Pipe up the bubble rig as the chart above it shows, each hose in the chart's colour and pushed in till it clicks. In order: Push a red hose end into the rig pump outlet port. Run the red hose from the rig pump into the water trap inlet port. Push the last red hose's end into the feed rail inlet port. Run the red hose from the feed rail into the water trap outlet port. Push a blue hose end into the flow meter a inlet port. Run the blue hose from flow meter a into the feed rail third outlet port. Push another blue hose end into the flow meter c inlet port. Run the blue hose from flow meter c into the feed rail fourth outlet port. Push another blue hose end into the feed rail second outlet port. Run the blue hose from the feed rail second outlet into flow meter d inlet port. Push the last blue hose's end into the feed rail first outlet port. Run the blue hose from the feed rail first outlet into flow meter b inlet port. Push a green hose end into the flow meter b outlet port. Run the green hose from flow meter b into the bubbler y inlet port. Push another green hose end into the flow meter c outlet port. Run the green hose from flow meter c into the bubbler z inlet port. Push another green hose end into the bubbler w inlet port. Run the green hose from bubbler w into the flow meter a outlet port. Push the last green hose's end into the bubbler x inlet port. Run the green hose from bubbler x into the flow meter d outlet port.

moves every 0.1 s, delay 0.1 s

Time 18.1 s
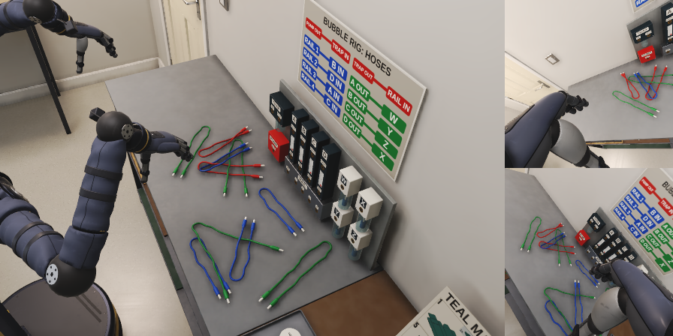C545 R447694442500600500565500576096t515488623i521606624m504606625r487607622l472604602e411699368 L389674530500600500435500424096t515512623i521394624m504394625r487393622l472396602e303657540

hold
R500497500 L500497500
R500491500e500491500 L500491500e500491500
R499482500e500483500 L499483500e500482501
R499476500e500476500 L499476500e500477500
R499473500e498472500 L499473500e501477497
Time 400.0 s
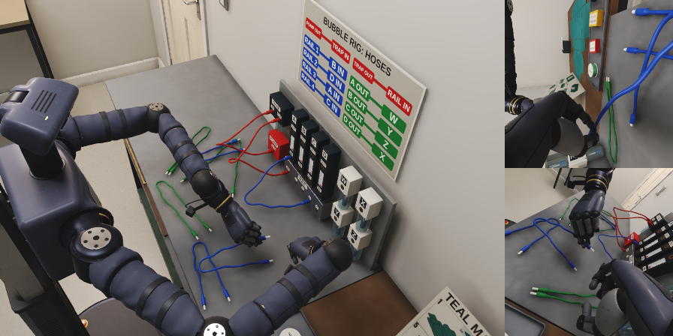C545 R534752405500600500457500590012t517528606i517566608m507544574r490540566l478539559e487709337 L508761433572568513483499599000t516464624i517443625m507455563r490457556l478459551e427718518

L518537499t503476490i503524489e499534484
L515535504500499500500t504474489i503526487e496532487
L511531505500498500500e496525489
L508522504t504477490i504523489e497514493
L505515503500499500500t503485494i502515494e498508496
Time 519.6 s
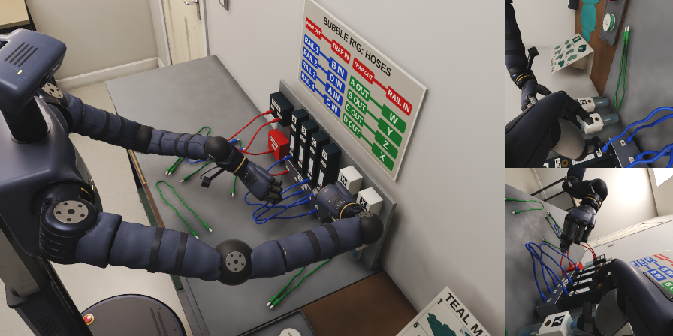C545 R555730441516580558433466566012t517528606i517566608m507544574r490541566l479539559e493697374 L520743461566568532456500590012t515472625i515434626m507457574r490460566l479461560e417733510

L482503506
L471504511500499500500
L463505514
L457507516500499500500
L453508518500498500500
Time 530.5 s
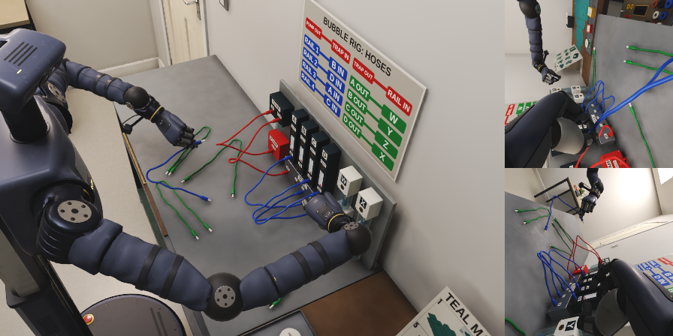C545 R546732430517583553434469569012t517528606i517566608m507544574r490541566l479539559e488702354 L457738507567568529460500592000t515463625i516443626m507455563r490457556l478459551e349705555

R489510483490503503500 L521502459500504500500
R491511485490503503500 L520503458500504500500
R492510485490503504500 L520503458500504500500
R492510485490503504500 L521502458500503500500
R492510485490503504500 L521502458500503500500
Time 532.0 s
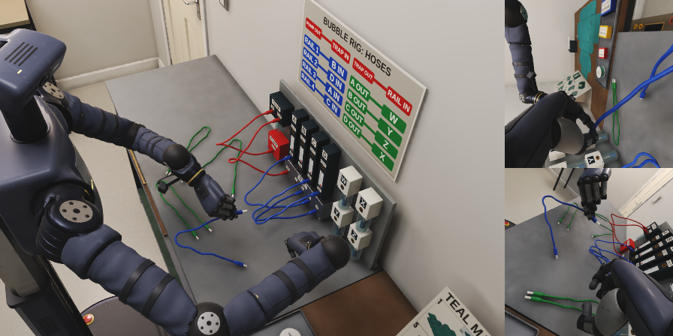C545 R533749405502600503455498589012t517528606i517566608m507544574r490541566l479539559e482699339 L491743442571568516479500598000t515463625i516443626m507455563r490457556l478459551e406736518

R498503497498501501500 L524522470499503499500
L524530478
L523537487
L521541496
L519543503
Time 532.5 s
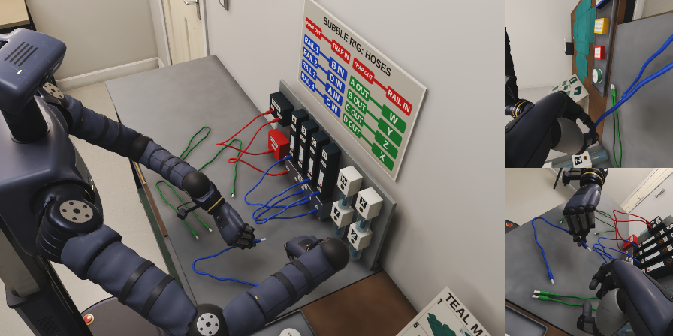C545 R532750404501600500457500590012t517528606i517566608m507544574r490541566l479539559e482699338 L505760429572568513482500598000t515463625i516443626m507455563r490457556l478459551e414738503

L517543506
L515540507
L512534506500500500500
L509525504
L506516503
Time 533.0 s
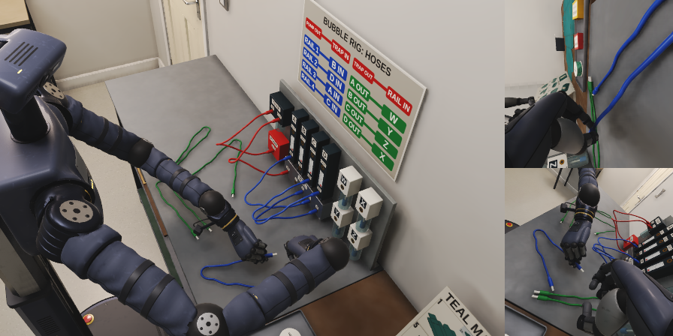C545 R532750404501600500457500590012t517528606i517566608m507544574r490541566l479539559e482699338 L512779432572568513482500598000t515463625i516443626m507455563r490457556l478459551e415739500

L502509503500498500500
L498503504500495500500
L495500506500492500500
L494499508500490500500
L493500509500488500500
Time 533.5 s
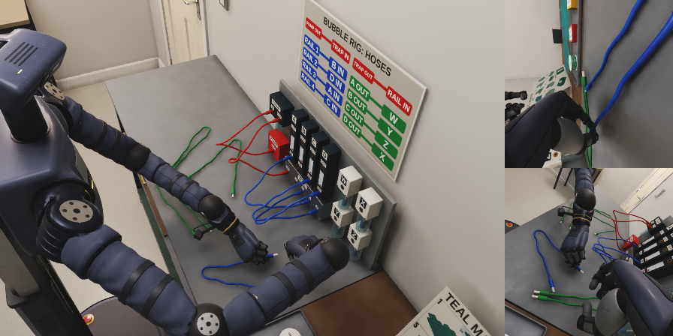C545 R532750404501600500457500590012t517528606i517566608m507544574r490541566l479539559e482699338 L512782434570568519473500596000t515463625i516443626m507455563r490457556l478459551e412741498

L493500510500488500500
L493500510500488500500
L493500510500488500500
L493500509500488500500
L493500510501488500500e490506492
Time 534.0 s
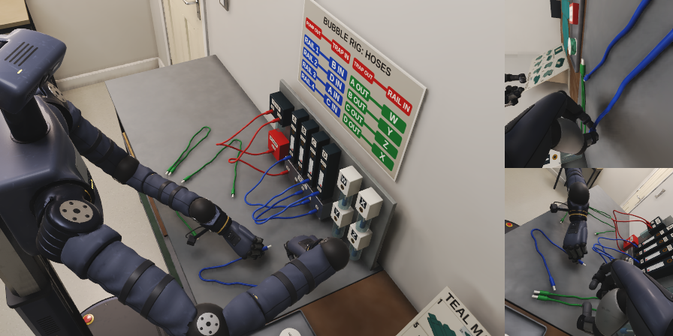C545 R532750404501600500457500590012t517528606i517566608m507544574r490541566l479539559e482699338 L508782440564569534453501588000t515463625i516443626m507455563r490457556l478459551e403748492

L494500510501488500500e495503498
L494500510500488499500e497502500
L494500509500488499500e495503497
L493500509500488500500e496502496
L493500509500488500500e499501498
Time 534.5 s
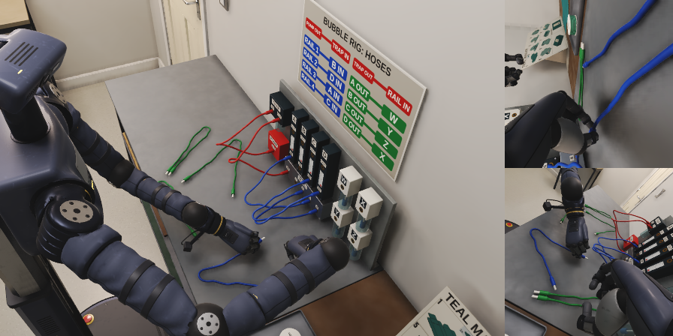C545 R532750404501600500457500590012t517528606i517566608m507544574r490541566l479539559e482699338 L504782446556568547435501576000t515463625i516443626m507455563r490457556l478459551e399751489

L494500509500488500500e502499501
L494501510500488500500e504498503
R500500500 L494500510500489500500e501499499
L495500509501491500500e500500498
L496500505501493500500e502499499
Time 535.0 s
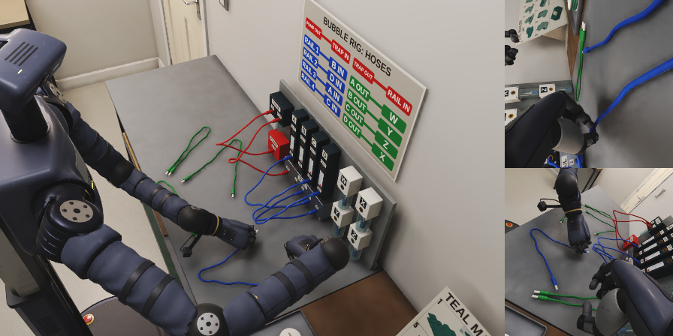C545 R532750404501600500456500590012t517528606i517566608m507544574r490541566l479539559e482699338 L500782451544568558420501560000t515463625i516443626m507455563r490457556l478459551e399751489

L498500502e503499500
L500500501
hold
hold
hold
R498504501500503501500
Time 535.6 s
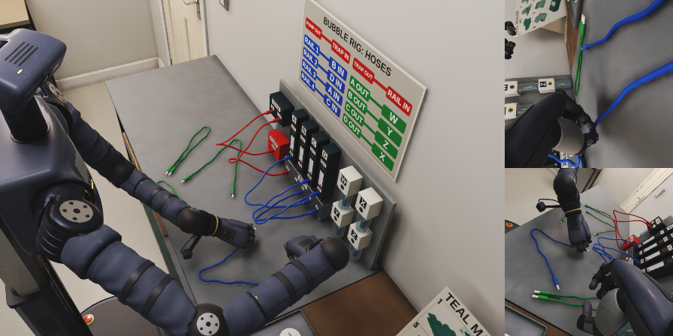C545 R532750404501600500457500590012t517528606i517566608m507544574r490541566l479539559e482699338 L500782452542568561417500556000t515463625i516443626m507455563r490457556l478459551e400750489

R497510503499506502500
R495516505499509502500
R494519506499512503500
R493522506499514503500
R492525506499515504500
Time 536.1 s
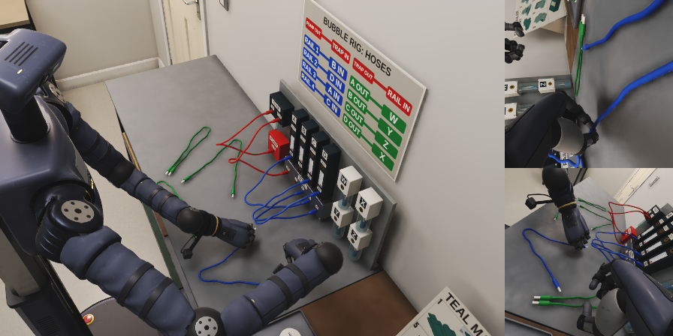C545 R530756406497600499469500595012t517528606i517566608m507544574r490541566l479539559e481701337 L500782452542568561417500556000t515463625i516443626m507455563r490457556l478459551e400750489

R492526507499516504500
R492526507500516504500
R492526507500516503500e494506495
R492525506500515503500e495505496
R493522506500513503500e495506497
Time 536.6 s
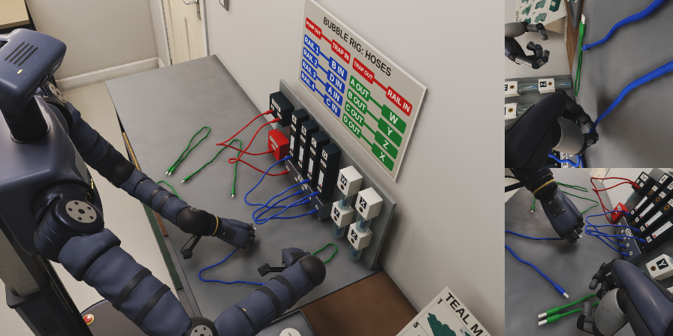C545 R526770409489599500497500600012t517528606i517566608m507544574r490541566l479539559e477705335 L500782452542568561417500556000t515463625i516443626m507455563r490457556l478459551e400750489

R495518505500511503500e496506498
R496513504501508502500
R498508502501505501500
hold
hold
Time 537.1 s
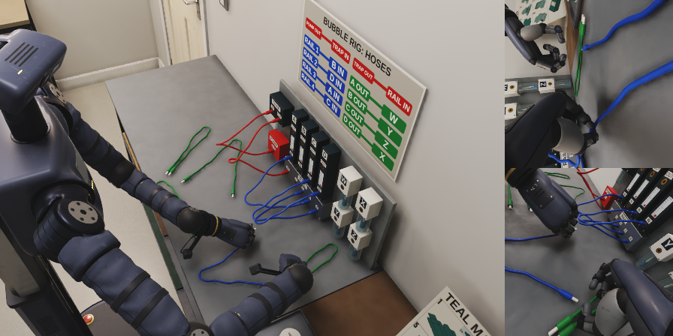C545 R523778412485599503515500599012t517528606i517566608m507544574r490541566l479539559e475708334 L500782452542568561417500556000t515463625i516443626m507455563r490457556l478459551e400751489

hold
R496504502t500501500i500498500
R492510502t501506498i501494498m500500498r500500499l500500499
R488516503t500502499i500498499m499500500r500499500l501500500
R487519503t501506498i501495498m500500498r500500498l501500498
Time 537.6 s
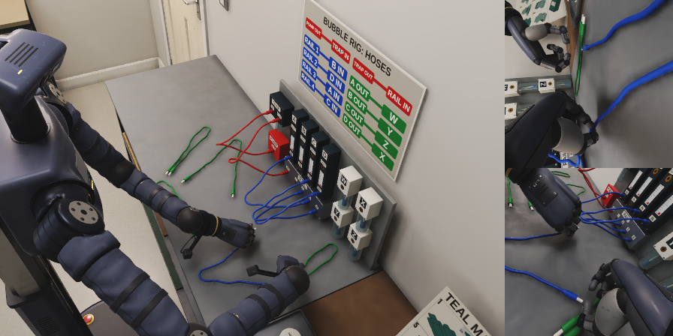C545 R520782412485599503515500599006t518532605i518562607m506544573r490540565l479539559e474710333 L500782452542568561417500556000t515463625i516443626m507455563r490457556l478459551e400751489

R491519502t500498501i500502501m500500501r500500501l500500501
R496517501
R499512500
R500506500
R500502500
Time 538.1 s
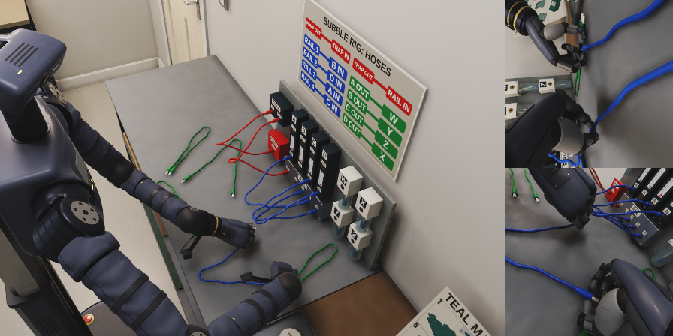C545 R518790413485599503515500599009t518530606i518564607m506544574r490540566l478539560e473713335 L500782452542568561417500556000t515463625i516443626m507455563r490457556l478459551e400751489

hold
hold
hold
Rt500504500i500495500
hold
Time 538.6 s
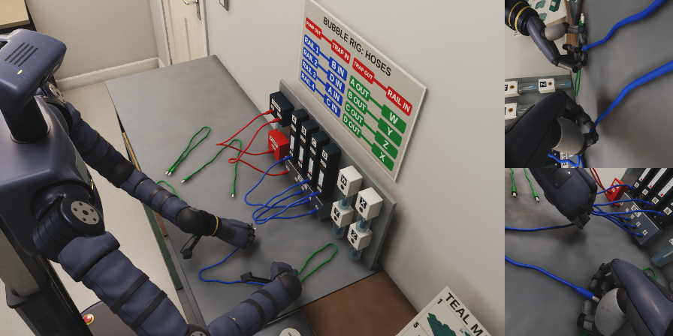C545 R518790413485599503515500599009t518530606i518564608m506544574r490540566l478539560e473713335 L500782452542568561417500556000t515463625i516443626m507455563r490457556l478459551e400751489

Rt500504500i501495500
Ri501495500
Rt500502500i501495500
Rt500498499i500499499
Rt500501498i500498498m500500499r500500498l501500498
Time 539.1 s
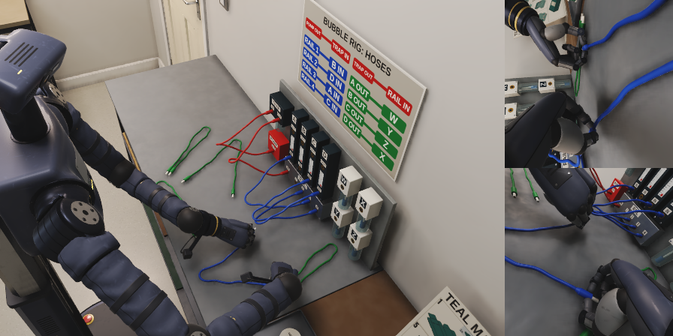C545 R518790413485599503515500599002t518534607i519557608m506544574r490540566l478539560e473713335 L500782452542568561417500556000t515463625i516443626m507455563r490457556l478459551e400751489

Rt500504497i500496497m500500497r500500497
Rr500500497l501500497
Rt501505499i501495498m500500497r500500497
Rm500500497r500500497l501500498
Ri501495498m500500497r500500497l500500498
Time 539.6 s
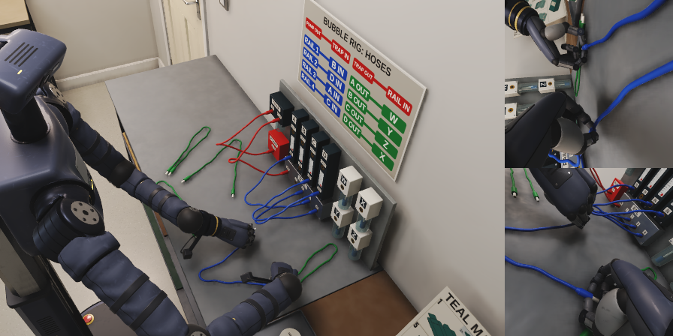C545 R518790413485599503515500599000t518535606i519557607m506544570r490540562l479539556e473713335 L500782452542568561417500556000t515463625i516443626m507455563r490457556l478459551e400751489

Rt500505498m500500497r500500497l500500498
hold
R500496500i501494498m500500497r500501497l500501498
R500490500
R500485500m500500497l500501498
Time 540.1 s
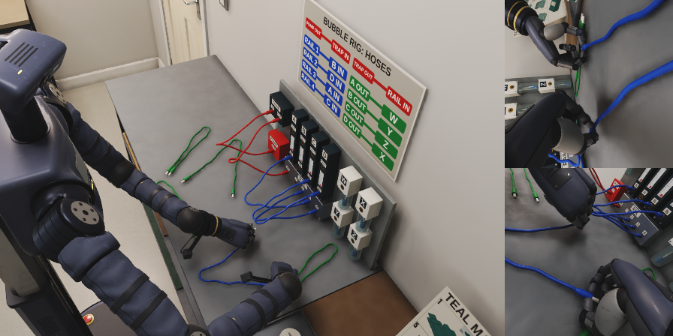C545 R518789413485599503515500599000t518535606i519556608m506544566r490541558l479540553e473713335 L500782452542568561417500556000t515463625i516443626m507455563r490457556l478459551e400751489

R500482500
R500485500t501506498m500501498r499501499l500501499
R500492500
hold
Rr500502499
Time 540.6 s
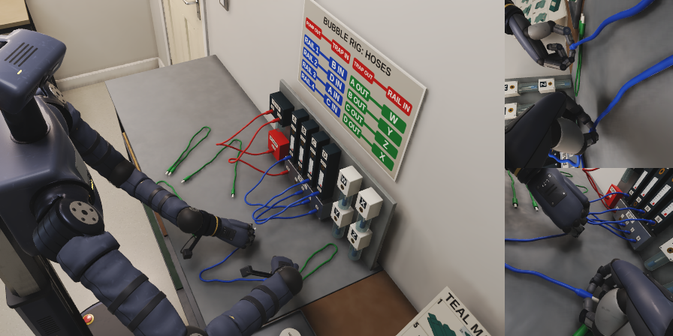C545 R518782413485599503515500599001t518535606i519556608m506545563r490542556l478541551e473710332 L500782452542568561417500556000t515463625i516443626m507455563r490457556l478459551e400751489

hold
R501499504499499500500t501509495i502491494m500500501r500501500 L498496501
R502498509498498500500t502514492i503486491 L495491503499502500500
R505496517497497501500t502515492 L491483507499504500500
R508494525496496501500t502515492i503486491e516500525 L487475511500506501500
R510492532494495500500i503486491m500500499 L484468513500508500500
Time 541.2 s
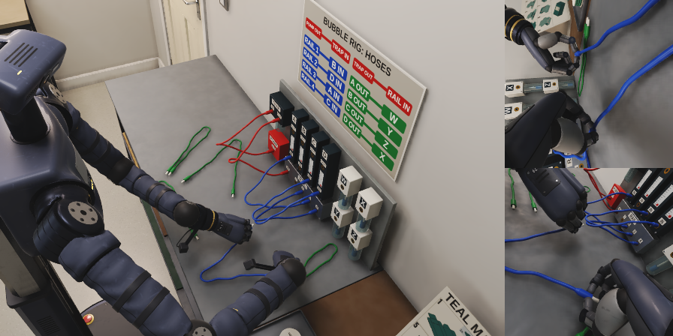C545 R519781418484599499512503599000t518536606i519556608m506545563r490543556l478541551e476710336 L497777454544568558420501560000t515463625i516443626m507455563r490457556l478459551e398751493

R511491536493494500500 L482464515500509500500
R511491538493494500500 L482462518500510500500
R511490538494494500500 L485463522500511500500
R511490538494493500500 L491467528500513501500
R511491537493493500500 L499474535501514501500
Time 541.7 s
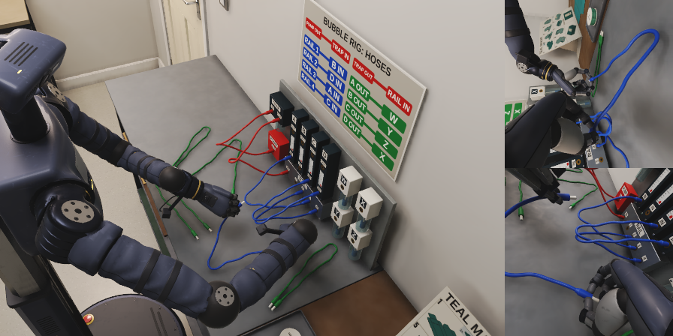C545 R525777437484598486501514599000t518536606i519556608m506545562r490543556l478541551e486710357 L489758463554568549433501574000t515463625i516443626m507455563r490457556l478459551e394747510

R511491536493494500500 L508483540500514500500
R510492532494495499500 L516494541500513500500
R507494525496496499500 L523503539500511500500
R505496517497497499500 L527509534500509500500
R504498509 L529515529499506500500
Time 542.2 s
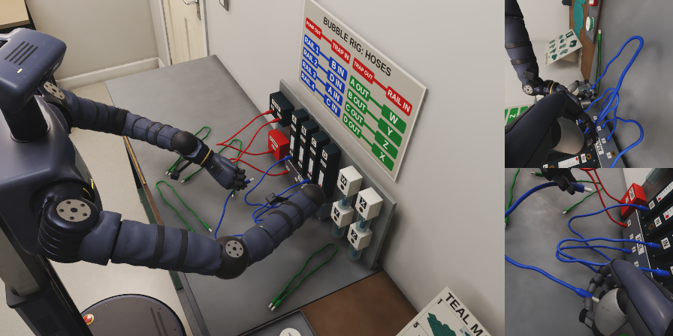C545 R530773453487596474491525596000t518536606i519556608m506545562r490543556l478541551e490706385 L498754485565568535453500588000t515463625i516443626m507455563r490457556l478459551e393731535

L531520524499504500500
R500500500 L532524520
L533525517500501500500
L532527515
L532527515
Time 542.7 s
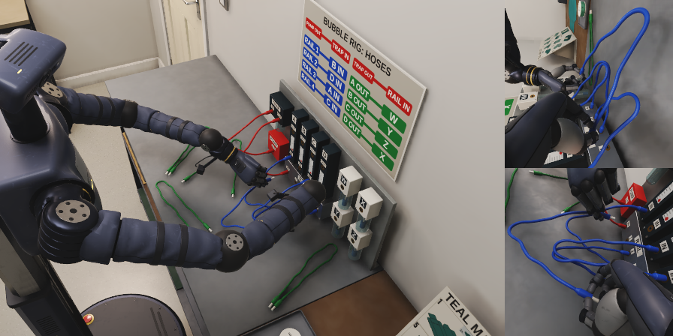C545 R530772454487596473491526596000t518536606i519556608m506545562r490543556l478541551e490706387 L513765495566568532456501590000t515463625i516443626m507455563r490457556l478459551e399727535

L530526514
L526523512
L520520509
L513515506
L507508504
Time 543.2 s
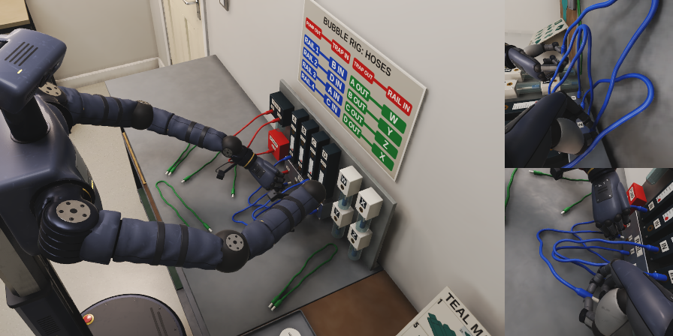C545 R531772454487596473491526596000t518536606i519556608m506545562r490543556l478541551e490706387 L528778502566568532456501590000t515463625i516443626m507455563r490457556l478459551e413723528

hold
L500501500
hold
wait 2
R498497503500499500500
R497494506
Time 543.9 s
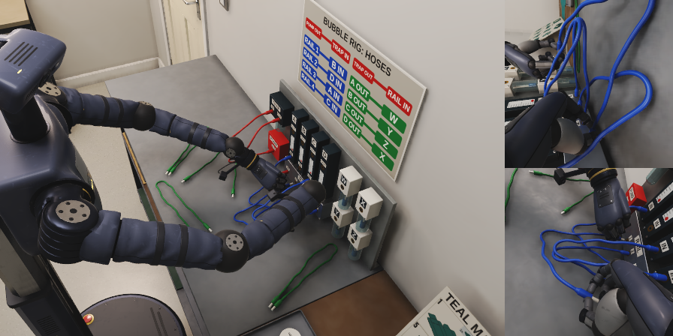C545 R530772454487596473491526596000t518536606i519556608m506545562r490543556l478541551e490706387 L528779502566568532456501590000t515463625i516443626m507455563r490457556l478459551e414723527

R497493507
R498495505
R499497502
hold
hold
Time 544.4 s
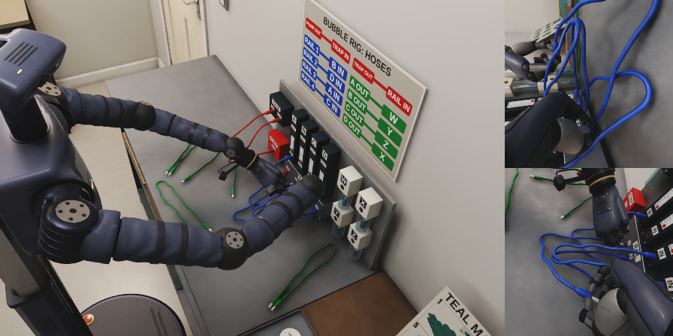C545 R529770457488596473490526596000t518536606i519556608m506545562r490543556l478541551e490705388 L528779502566568532456501590000t515463625i516443626m507455563r490457556l478459551e414723527

hold
L501501502
L503502503
L504502503
L505501502
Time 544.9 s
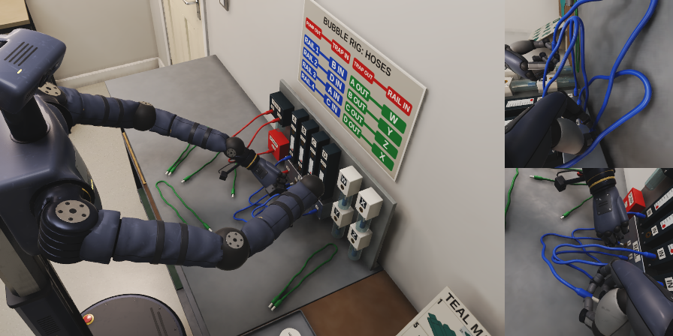C545 R529770457488596473490526596000t518536606i519556608m506545562r490543556l478541551e490705388 L529779503566568532456501590000t515463625i516443626m507455563r490457556l478459551e414723526

L504500502
L503499502
L503499502
L504499502
L503500501
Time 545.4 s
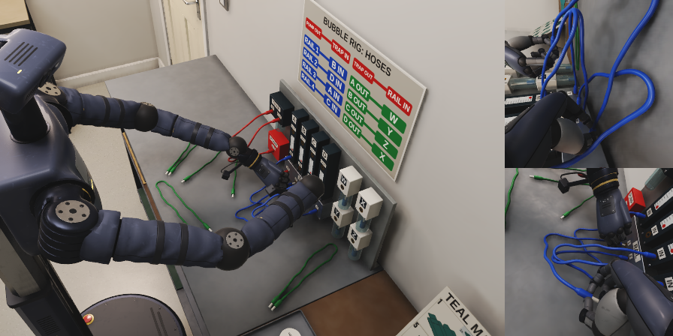C545 R529770457488596473490526596000t518536606i519556608m506545562r490543556l478541551e490705388 L531779504566568532456501590000t515463625i516443626m507455563r490457556l478459551e416722525

R500500501 L503500502
hold
hold
hold
L502499503
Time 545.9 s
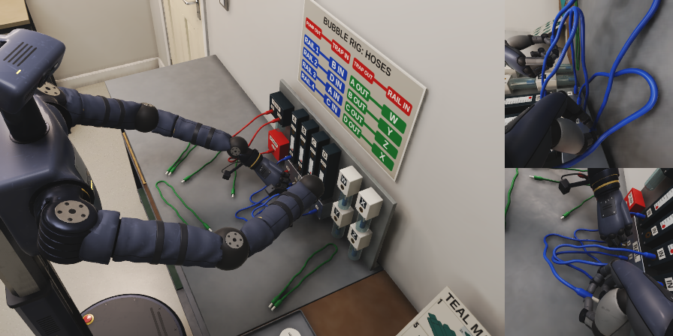C545 R529770457488596473490526596000t518536606i519556608m506545562r490543556l478541551e490705388 L531779504566568531456501590000t517463625i516443626m507455563r490457556l478459551e416722524

L502498502
L502498503
hold
L501499503
L501498503
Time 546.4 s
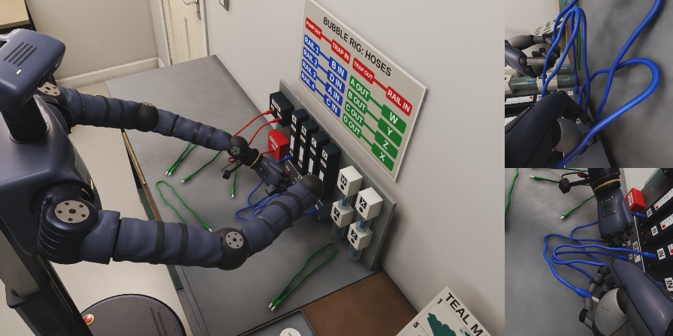C545 R529770457488596473490526596000t518536606i519556608m506545562r490543556l478541551e490705388 L531779504566568531457501590000t517463625i516443626m507455563r490457556l478459551e416722525

hold
L502500503
hold
hold
hold
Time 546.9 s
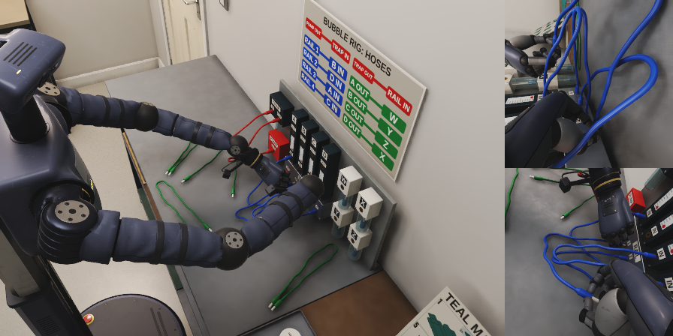C545 R529770457488596473490526596000t518536606i519556608m506545562r490543556l478541551e490705388 L531778504566568531457501590000t517463625i516443626m507455563r490457556l478459551e416722525

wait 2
L501500503
L497500501
L493500499
L494501498
hold
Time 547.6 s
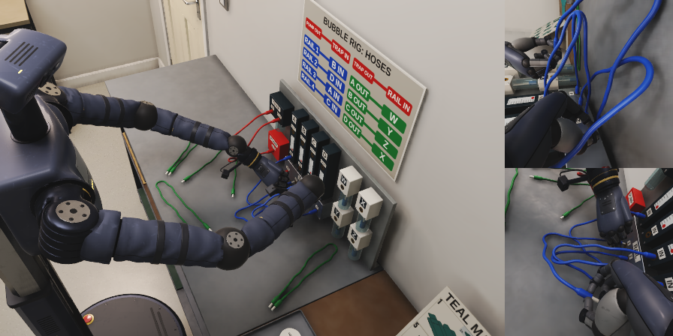C545 R529770457488596473490526596000t518536606i519556608m506545562r490543556l478541551e490705388 L530778504566568532456501590000t516463625i516443626m507455563r490457556l478459551e415722526

hold
hold
hold
hold
L500500498
L502501496
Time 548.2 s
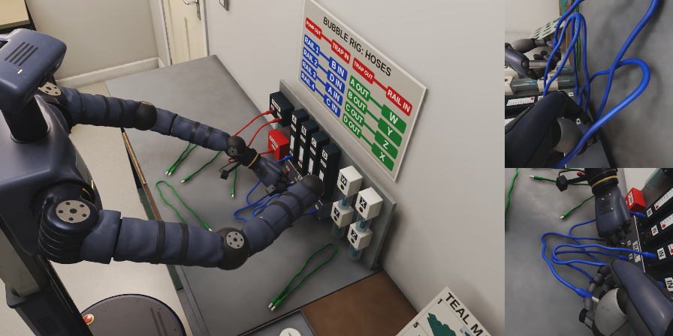C545 R529770457488596473490526596000t518536606i519556608m506545562r490543556l478541551e490705388 L530779503566568532456501590000t516463625i516443626m507455563r490457556l478459551e415722526

hold
hold
L502499501
L503499502
L503499502
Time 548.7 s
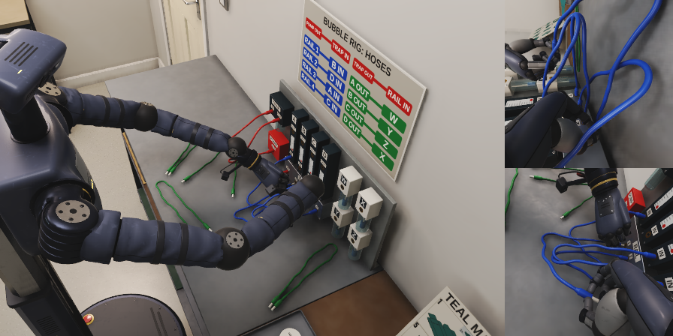C545 R529770457488596473490526596000t518536606i519556608m506545562r490543556l478541551e490705388 L530779502566568532456501590000t516463625i516443626m507455563r490457556l478459551e416722525

L503500501
hold
L501500500
L501500501
hold
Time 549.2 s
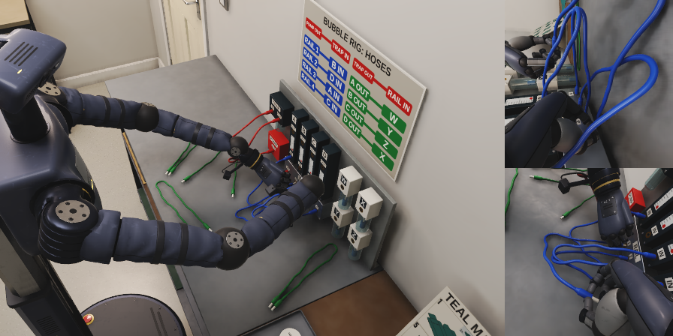C545 R529770457488596473490526596000t518536606i519556608m506545562r490543556l478541551e490705388 L532779503566568532456501590000t516463625i516443626m507455563r490457556l478459551e417722524

hold
hold
L499500500500500501500
L499501501499500503500
L498502502498499505500
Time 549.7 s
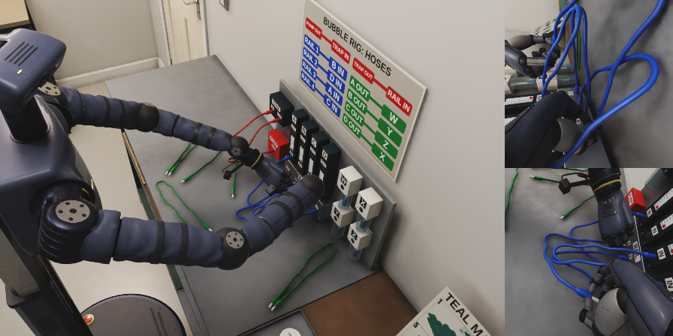C545 R529770457488596473490526596000t518536606i519556608m506545562r490543556l478541551e490705388 L532779503565569532456500590000t516463625i516443626m507455563r490457556l478459551e417721524

L497502503497498507500
L497503503496499507500
L498503503496499506500
L498502502498499505500
L499500501499499503500
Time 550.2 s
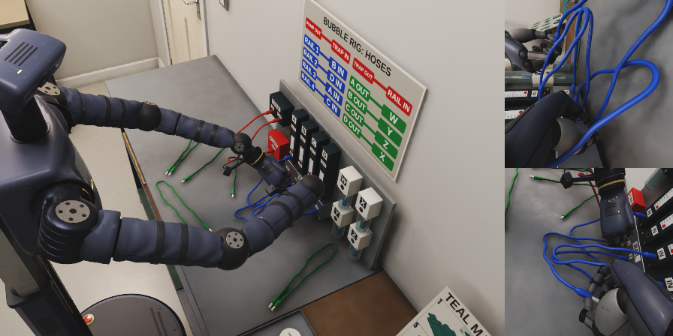C545 R529770457488596473490526596000t518536606i519556608m506545562r490543556l478541551e490705388 L530781504557577529454501589000t516463625i516443626m507455563r490457556l478459551e419720524

hold
hold
L500498499
L500497498
hold
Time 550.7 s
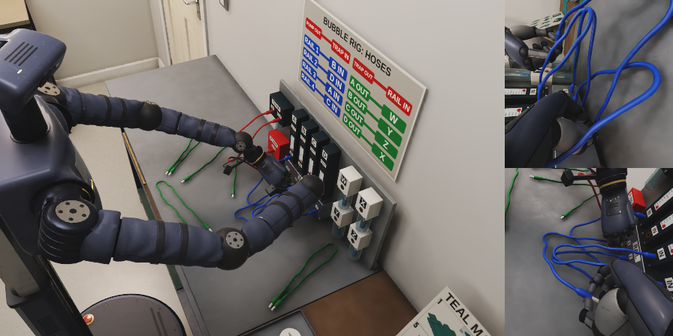C545 R529770457488596473490526596000t518536606i519556608m506545562r490543556l478541551e490705388 L530781504555579529454500589000t516463625i516443626m507455563r490457556l478459551e419720523

L500499500
L502499501
L503499501
L503500502
L503500502
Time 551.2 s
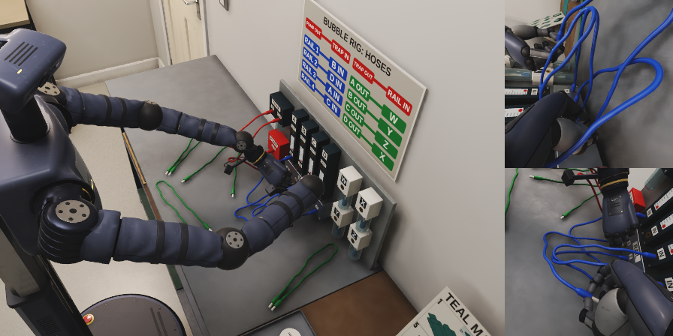C545 R529770457488596473490526596000t518536606i519556608m506545562r490543556l478541551e490705388 L531780504555579529454500589000t516463625i516443626m507455563r490457556l478459551e420719523

L503499502500500500500
L503499503
L503500503
hold
hold
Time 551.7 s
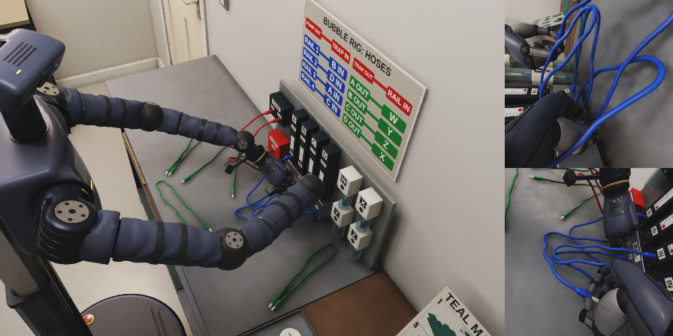C545 R529770457488596473490526596000t518536606i519556608m506545562r490543556l478541551e490705388 L531780504554579528454500589000t517463625i516443626m507455563r490457556l478459551e421719522

L498500501
L494500499e494498510
L494501498
L496500499
hold
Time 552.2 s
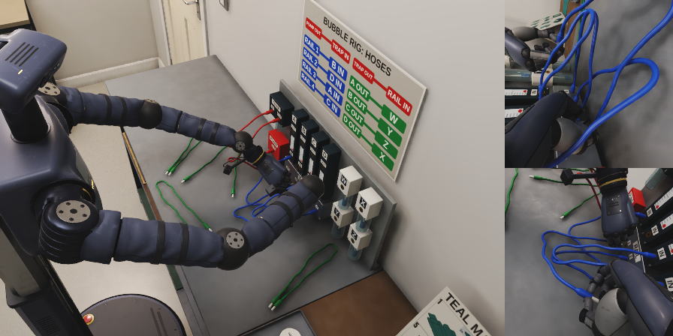C545 R529770457487596473490526596000t518536606i519556608m506545562r490543556l478541551e490705388 L530780504555579528454500589000t516463625i516443626m507455563r490457556l478459551e419719525

hold
hold
hold
L500500501
L501500501
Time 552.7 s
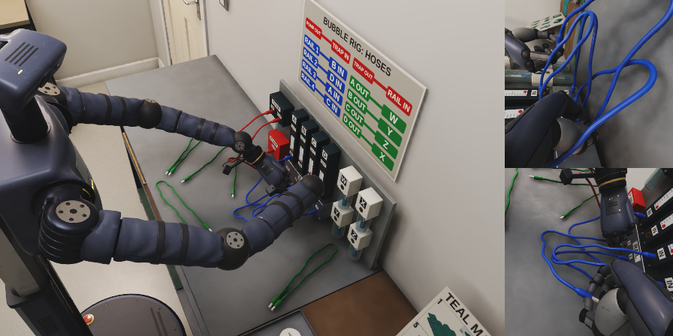C545 R529770457488596473490526596000t518536606i519556608m506545562r490543556l478541551e490705388 L529780504555579528454500589000t516463625i516443626m507455563r490457556l478459551e419719525

hold
L501499501
L502499501
L503499501
L503500502
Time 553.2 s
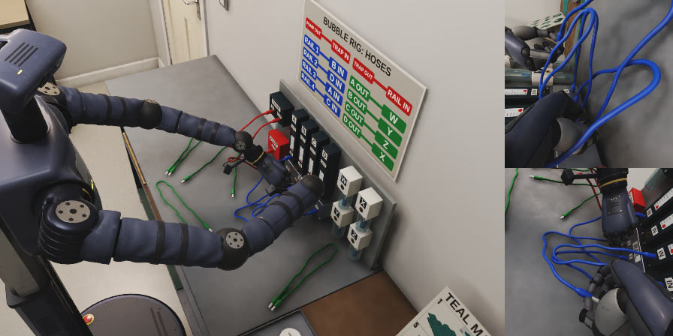C545 R529770457488596473490526596000t518536606i519556608m506545562r490543556l478541551e490705388 L530780504555579528454500589000t516463625i516443626m507455563r490457556l478459551e420719524

L503500502
L503500501
hold
hold
hold
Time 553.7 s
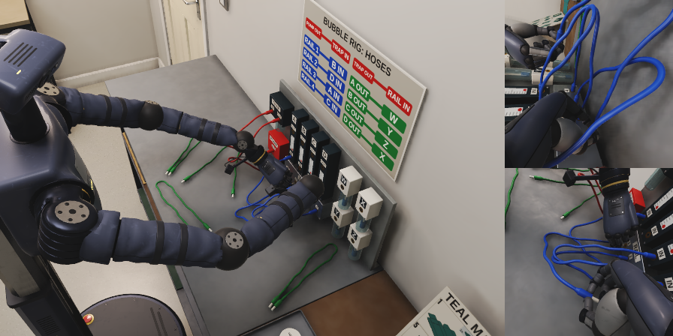C545 R529770457488596473490526596000t518536606i519556608m506545562r490543556l478541551e490705388 L531780504555579528454500589000t517463625i516443626m507455563r490457556l478459551e421719523

L498500501
L494500499
hold
L497500499
hold
